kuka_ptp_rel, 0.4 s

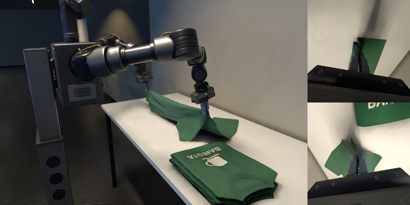R joints 105 38 -115 95 -65 0 52, 602 -309 176, 22 2 -98, -97 -7 -22, 4. L joints 106 42 -115 106 -68 -4 67, 556 314 177, 22 1 -98, 97 8 22, 5. Torso joints 764. Base. Camera -78 -1207 555, 39 88 -28, 91 -42 -4

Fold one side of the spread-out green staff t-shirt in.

R: PTP_REL {A1 2.23, A2 -0.65, A3 1.33, A4 -1.42, A5 -1.21, A6 0.73, A7 0.38}
R: GRIP(3.4)
L: PTP_REL {A1 3.01, A2 -1.02, A3 -0.37, A4 -4.63, A5 0.43, A6 2.41, A7 -4.45}
L: GRIP(3.1)
